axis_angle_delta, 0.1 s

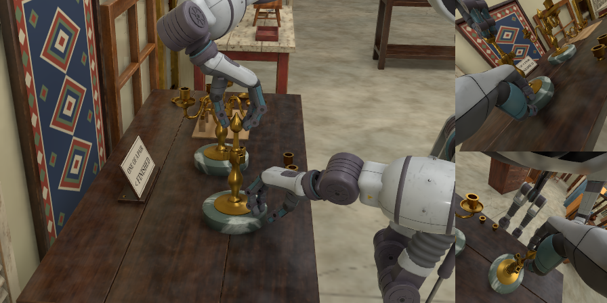R 509 217 259, 0 -1 -100, -98 -19 0, 28, tips 22 34 153, 30 82 154, 6 82 154. L 429 261 48, 35 -18 -92, -81 44 -39, 14, tips 21 -41 153, 30 -75 155, 6 -75 155. Camera 371 1400 741, 12 -90 -43, -99 -14 1

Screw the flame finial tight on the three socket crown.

right position: 0.1 0.1 -0.1; rotation: -0.94 0.32 -0.14 0.1; gripper: 2.8; thumb: 0.0 0.0 0.0; index: 0.0 0.0 0.0; middle: 0.0 0.0 0.0
left position: -0.2 0.0 -1.1; rotation: 0.02 0.99 -0.10 1.5; gripper: 1.2; thumb: 0.0 0.0 0.0; index: 0.0 -0.1 0.0; middle: 0.0 0.3 0.1
